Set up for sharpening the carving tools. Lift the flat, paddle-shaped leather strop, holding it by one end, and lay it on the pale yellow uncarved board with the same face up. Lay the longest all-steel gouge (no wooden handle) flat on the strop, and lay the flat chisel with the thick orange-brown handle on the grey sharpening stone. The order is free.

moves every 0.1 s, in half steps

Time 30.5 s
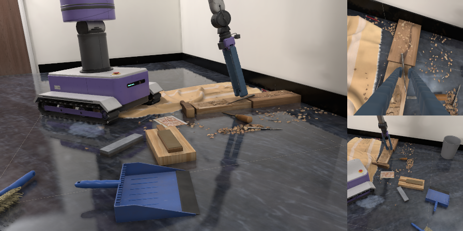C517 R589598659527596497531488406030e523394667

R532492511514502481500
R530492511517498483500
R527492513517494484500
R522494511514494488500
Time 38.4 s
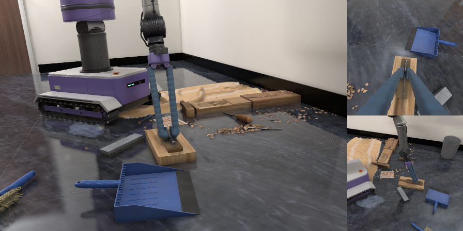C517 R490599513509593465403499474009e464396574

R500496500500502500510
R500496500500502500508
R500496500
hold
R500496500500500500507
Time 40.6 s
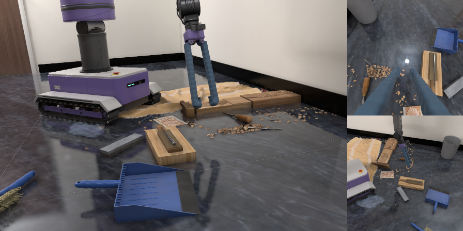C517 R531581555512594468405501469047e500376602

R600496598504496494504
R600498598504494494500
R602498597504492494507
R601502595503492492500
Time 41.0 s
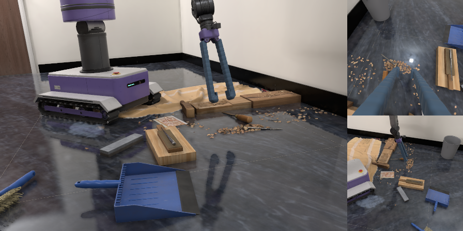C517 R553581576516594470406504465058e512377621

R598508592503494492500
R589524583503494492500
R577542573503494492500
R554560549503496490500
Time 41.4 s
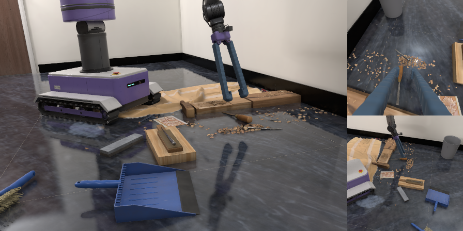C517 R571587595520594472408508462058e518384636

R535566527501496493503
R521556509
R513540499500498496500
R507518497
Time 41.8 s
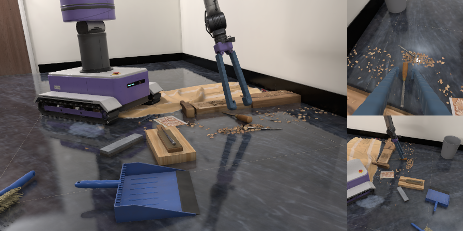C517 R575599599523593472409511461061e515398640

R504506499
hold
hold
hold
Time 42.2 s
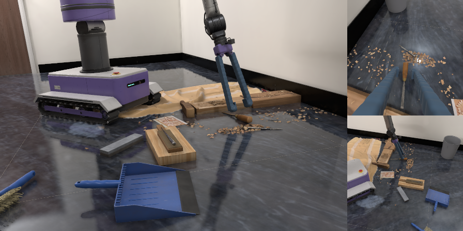C517 R575600599524593473409512460061e515399640

hold
R500508500500500500497
R503522501500500500493
R503534503499498498500
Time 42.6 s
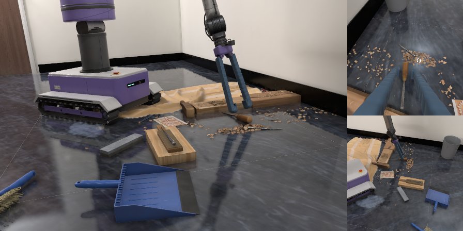C517 R575602599524593473409512460054e514402640

R505536502
R504534500
R504528500
R504520500
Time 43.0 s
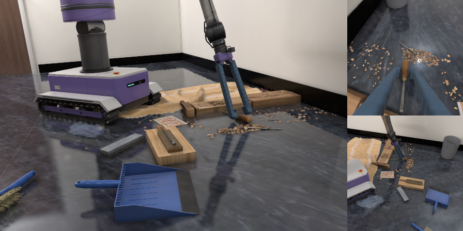C517 R576610599524593473409512460054e511411642

R504514499
R502506499
hold
hold
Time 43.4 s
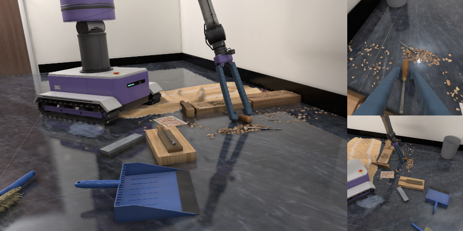C517 R576612599524593473409512460054e510414642

R502502499502498499460
R502502499502498499460
R504500500501500497460
R500502500499500498469
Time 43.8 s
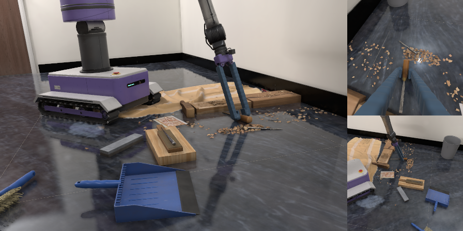C517 R576611599525593473410512459029e510413642

R499502498500500500500
R498494501
R498480501
R496462500
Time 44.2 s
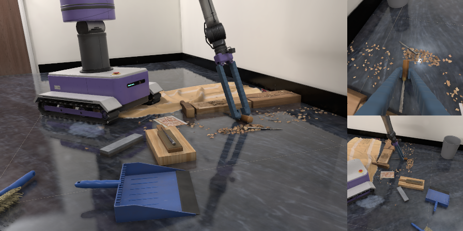C517 R576610599525593473410512459024e511411641

R497442499
R497436499501500502500
R496442500
R494462502
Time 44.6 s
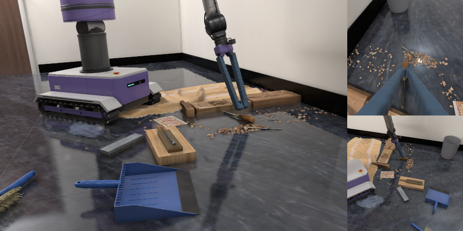C517 R577599599525593473410513459000e515398639

hold
hold
hold
R502496499500496500500
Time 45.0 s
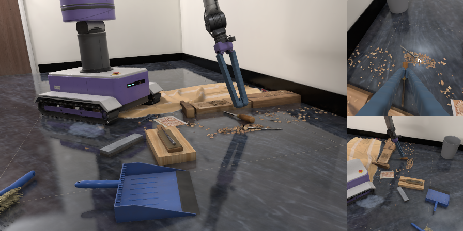C517 R576597599524593473410512459000e516396639

R502498499502492499510
R502500499504488499509
R504502499504486499512
R506504498506486498500
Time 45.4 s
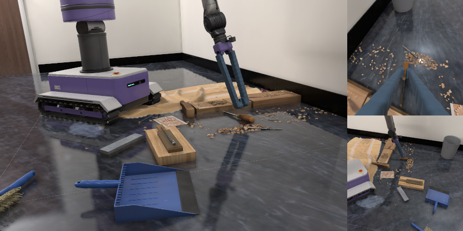C517 R577598599527594477413513452014e514396636

R506504498506488498510
R506504498508492499500
R506504498511500500508
R505504496515514500500
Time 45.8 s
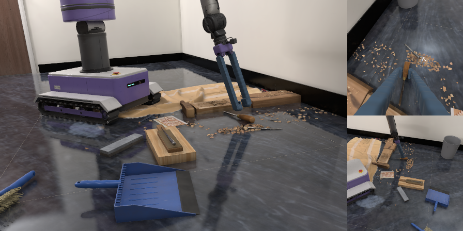C517 R578599598528595484416516449032e512398631

R508502499519526499508
R511504500518522501500
R509504501511510506508
R506506500504498511500
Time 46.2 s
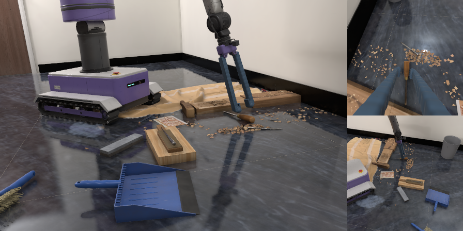C517 R579601598525596491409520463048e509401628

R503506497500494515507
R500504494493492516500
R499506496487490516500
R502522495483492511500
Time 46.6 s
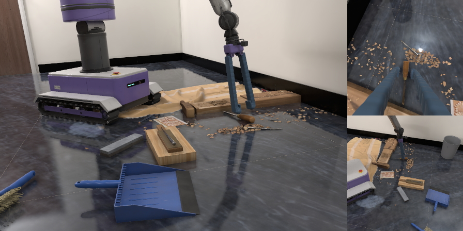C517 R579603598514598489410508457055e508409633

R504538494481494507500
R503538497484498504500
R504530499488500498500
R502524499
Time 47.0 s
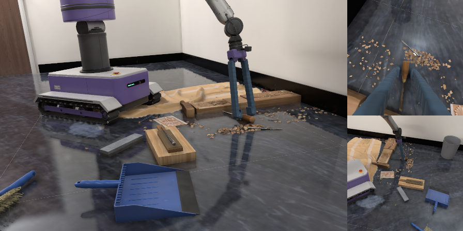C517 R580610597510598480411499455055e505424642

R500520500497500497460
R502510499497500497460
R500502500499500498460
R498502501500500500469
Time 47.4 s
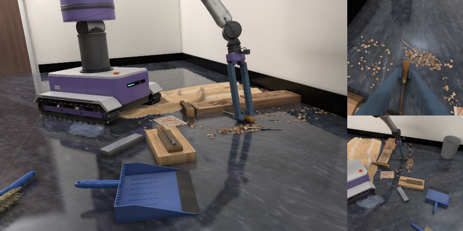C517 R580613597511597478411500455030e503427643

R498498501
R498480501
R498458501
R500434500
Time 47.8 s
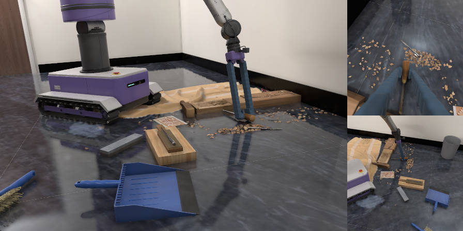C517 R580610597512597478411501454030e507420642

R498424501
R496432500
R497450499
R497472499
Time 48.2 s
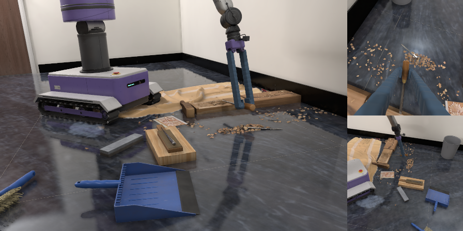C517 R580597597512597478411500454030e513403640

hold
hold
hold
R484490493503504497500
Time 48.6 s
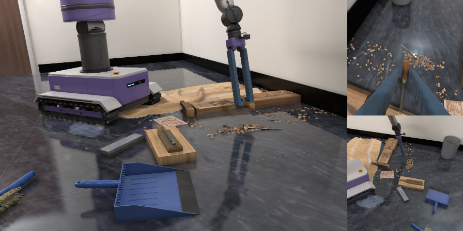C517 R580596597511597478411500455030e514402640

R465486484507508495500
R442478469511512496500
R423474460514514497500
R402466449516516496500
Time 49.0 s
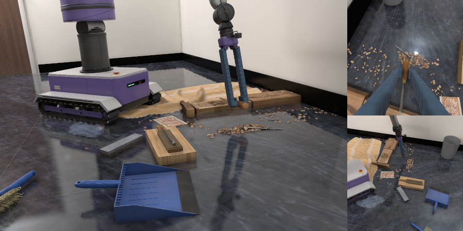C517 R569593591514598483408507462030e512392628

R390464445513518495500
R390466445510516494500
R395470448509512494500
R391472449506514493500
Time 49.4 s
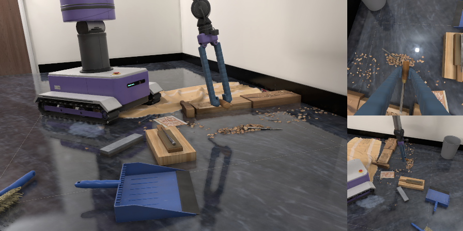C517 R547587579519598490405516473030e502379606

R388470448506520493500
R384472441503524492500
R381476440500526496500
R382482438497528499500
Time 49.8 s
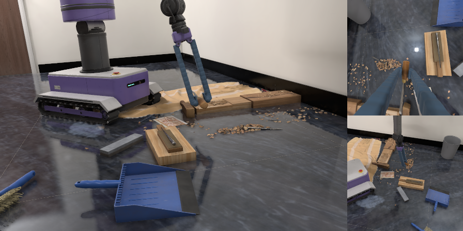C517 R522582566524596488403523490030e488372587

R383486435496528501500
R383490435493528505500
R380496436493528509500
R380500436493526514500
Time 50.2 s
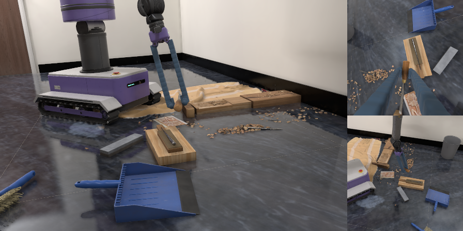C517 R497580553520596481403522509030e474370574

R387500438493526516500
R396500445493524516500
R405502452494524517500
R410502454498522516500
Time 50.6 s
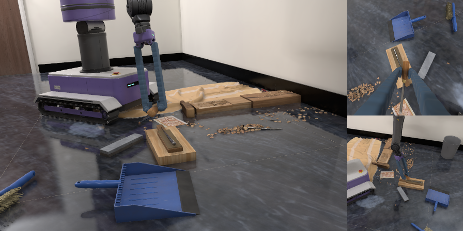C517 R474581540507597475404514525030e465370568

R413502455500522515500
R412502453501524513500
R412504453502524510500
R416506456501524508500
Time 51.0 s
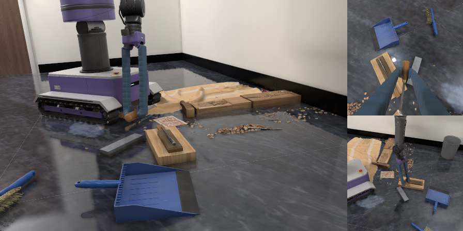C517 R455582530495597477409505541030e455371562

R421506459500522506500
R431508463500518506500
R440512468501516504500
R443520471501514504500
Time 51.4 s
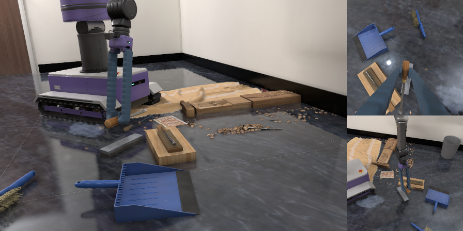C517 R439585522489597480416501554030e444374558

R443534471499512503500
R455550475499508503500
R476564484
R494566491
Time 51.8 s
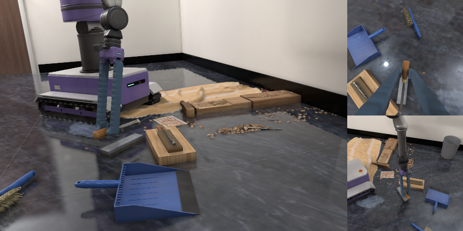C517 R430595518486597482419499559030e437386557

R500558496
R503544497
R501532497
R501516497
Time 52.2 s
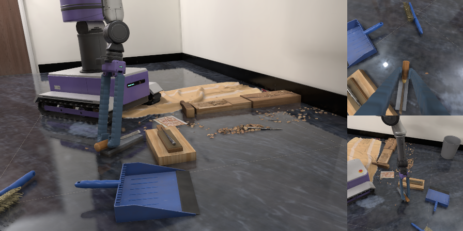C517 R430606518485597481419499559030e436398560

R501504497
hold
hold
R500498500
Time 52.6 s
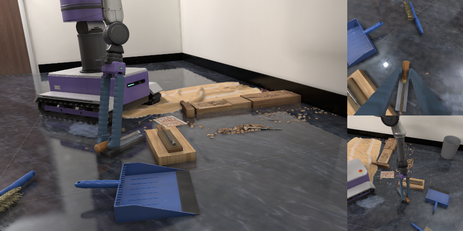C517 R430607517486597480419500559030e436398560

R500496500500500500510
R500496500500500500508
hold
hold
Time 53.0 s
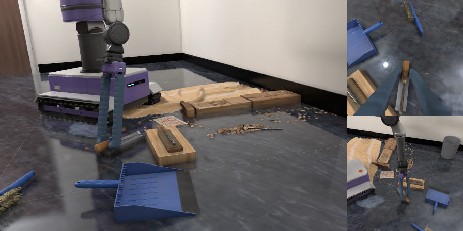C517 R430607517486597480419500559038e436398560

R500496500500500500512
hold
hold
hold
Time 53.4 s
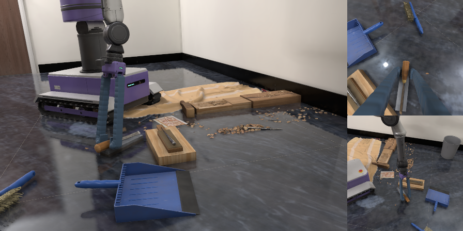C517 R430607517485597480419500559050e436398560

R500494500
R500482500
R500466500
R503444503
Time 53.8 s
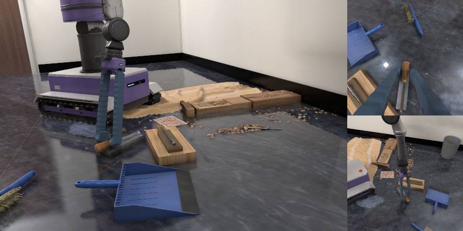C517 R430602517486597480419500558050e437395559

R504426509
R508408514
R508400520
R510406524
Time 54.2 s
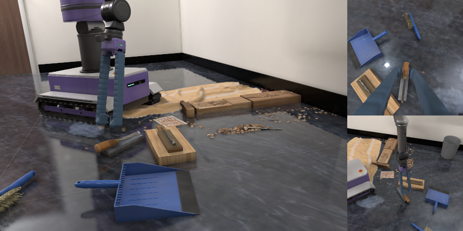C517 R433583519486597479419501558050e440376556

R507422523
R506444519
R503460514
R501478508
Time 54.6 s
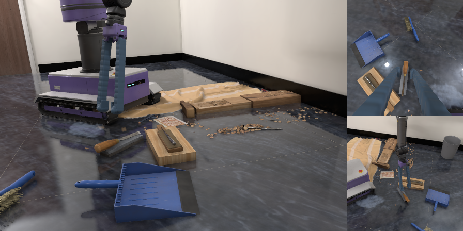C517 R434573522486597480419500558050e443363556

hold
hold
hold
hold
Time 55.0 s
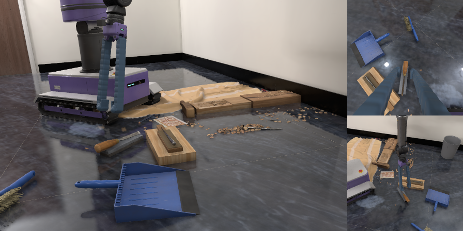C517 R434572523485597480419500558050e443362556

hold
hold
hold
hold
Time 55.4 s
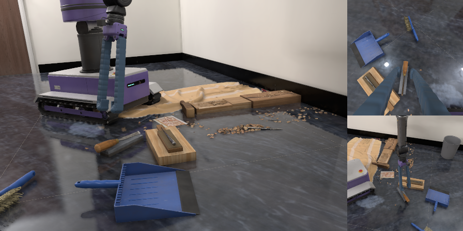C517 R434572523485597480419500559050e443362556

hold
hold
hold
hold
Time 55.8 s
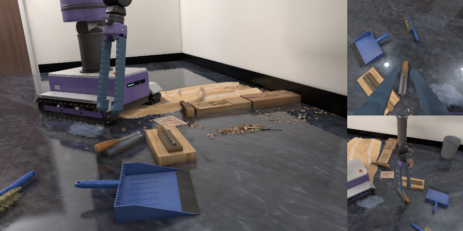C517 R434572523485597480419500559050e443362556

done
